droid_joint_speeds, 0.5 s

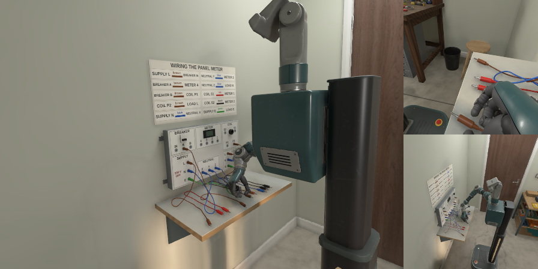R joints 85 54 -124 101 -42 50 119, 343 -129 33, -51 6 -86, 11 99 1, 11, tips 17 29 107, 17 66 108, 6 43 74, -10 40 66, -21 39 60. Torso joints 717. Base. Camera -235 580 474, 76 -63 -15, -64 -76 -6

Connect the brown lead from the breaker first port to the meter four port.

[-0.12, -0.11, 0.01, -0.05, 0.00, -0.11, -0.02, 0.89, 0.000, 0.000, 0.000, 0.000, 0.000, 0.000, 0.000, 0.000, 0.000, 0.000, 0.000, 0.000, 0.000, 0.000, 0.000, 0.000, 0.000, 0.000, 0.000]
